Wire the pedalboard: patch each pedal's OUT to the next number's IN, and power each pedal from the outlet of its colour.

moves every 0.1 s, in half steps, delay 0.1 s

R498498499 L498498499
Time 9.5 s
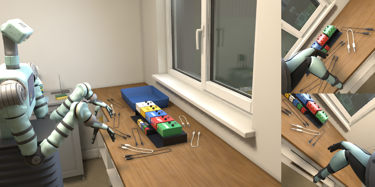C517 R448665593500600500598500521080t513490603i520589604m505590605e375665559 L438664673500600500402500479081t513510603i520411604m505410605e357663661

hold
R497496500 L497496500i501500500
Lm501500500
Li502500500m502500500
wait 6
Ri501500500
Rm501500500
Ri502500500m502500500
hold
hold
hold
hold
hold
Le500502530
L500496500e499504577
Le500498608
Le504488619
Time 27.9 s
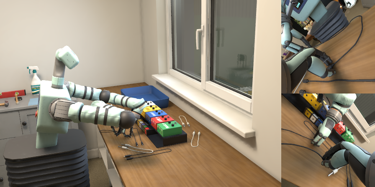C517 R458689668499600500599501517005t513529605i519546605m506547606e477642603 L473702689500600500578500563019t512477605i520446605m505445605e433653741

Lt500494500i500505500m500504500
L498500499t500493499i500505500m500504500
Li500505500m500504500
Li500506500m500501500
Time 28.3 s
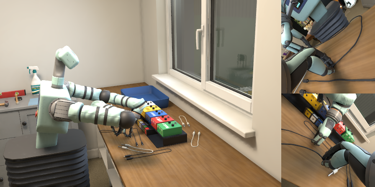C517 R458689668499600500599501517005t513529605i519546605m506547606e477642603 L473702689500600500578500563009t513472605i520452606m505450605e433653741

Lt500498499i500504500
Lt501491497i499503498m500504498
Lt502484495i498506497m499507497
L497496500t502479492i497508496m499510496
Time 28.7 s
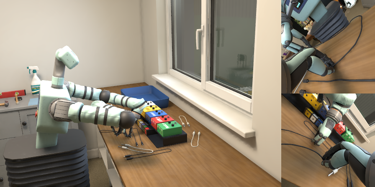C517 R458689668499600500599501517005t513529605i519546605m506547606e477642603 L473702688500600500578500563007t513471605i521454606m506450605e433653741

L497476500m499509496
L497450500500498500500i498509496
L497424500500492500500
R497492500 L499406502500484500500
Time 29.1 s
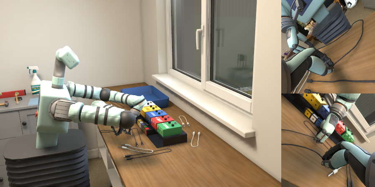C517 R458689668499600500599501517005t513529605i519546605m506547606e477642603 L473693688500600500576500565005t512470604i520453605m505451605e434648744

R497472500e506460505 L503398510500474500500
R496446502e510424507 L504402521500464500500
R496418505500492500500e506404502 L509424540498452499500
R497404510500482500500 L514452557497444500500
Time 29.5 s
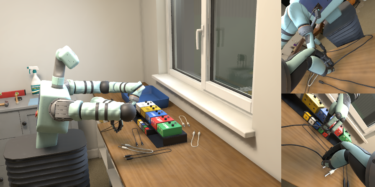C517 R458678668500600500598500519005t513529605i519546605m506547606e479627604 L474673693501600500555499583005t512470604i520454605m505451605e432637754

R500420520500464500500 L517472563499442502500
R504444528500446500500 L518482562500446500500
R504462531500440500500 L515488547500456500500
R504470531501438498500e494578478 L508492532500470500500
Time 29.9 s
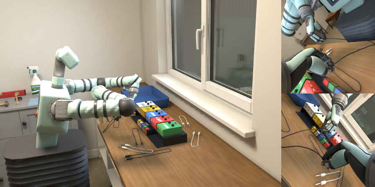C517 R459666673499600500588501547005t513529605i519546605m506547606e479625600 L478669705500600500522500598005t512470604i520454605m505451605e425636763

R502474530503438500500e491578485 L502494517500486500500
R501474531503438500500e489568494 L499496504500496500500
R501474531501438498500e491556505
R501474531501438498500e492546514
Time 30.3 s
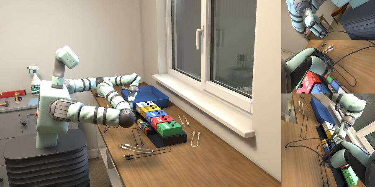C517 R459660680499600500557500582005t513529605i519546605m506547606e478639597 L479668708500600500512500599005t512470604i520454605m505451605e422636767

R503474532500438500500e494538521
R503472532500438500500e495528529
R501472531503438500500e496522535
R502474530503438500500e497514540
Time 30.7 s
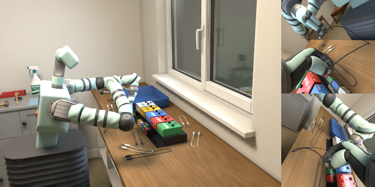C517 R460654687499600500513501599005t513529605i519546605m506547606e476646602 L479669708500600500512500599005t512470604i520454605m505451605e422636767

R502474530501440498500e497506546
R501474528501444498500e496498548
R500478523501456498500e497494540
R499486514501470498500
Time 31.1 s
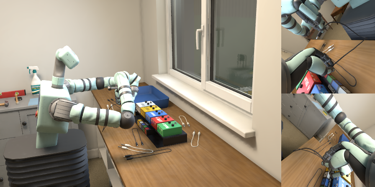C517 R461649694499600500470500595005t513529605i519546605m506547606e476647612 L479668708500600500512500599005t512470604i520454605m505451605e422636767

R498492506501484498500
hold
hold
hold
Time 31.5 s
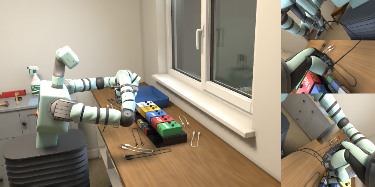C517 R461648696499600500460499592005t513529605i519546605m506547606e476646616 L479669708500600500512500599005t512470604i520454605m505451605e422636767

hold
hold
R506514512 L497492520500496500500
R515532527500498500500 L496486548500492500500
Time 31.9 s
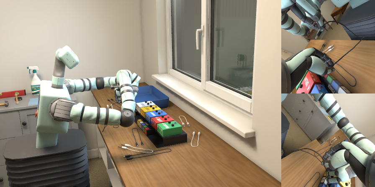C517 R461649696499600501460499592005t513529605i519546605m506547606e476646616 L479668709500600500512500599005t512470604i520454605m505451605e422636767

R521548541498496499500 L495480572500488500500
R524560551500496497500 L494478586502484501500
R524570554e472546546 L494476594502482501500
R524574551501498498500e467546546 L492474595501482498500
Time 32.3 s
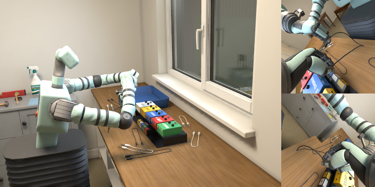C517 R467661706500600500458500591005t513529605i519546605m506547606e472652622 L478665726500600500502500600005t512470604i520454605m505451605e416633773

R521580544501498498500e468542538 L492474595501484498500
R516584538501498496500 L494474594502484501500
R511588531e481524518 L494476589502484501500
R510586526501500498500e492510507 L495478582503486500500
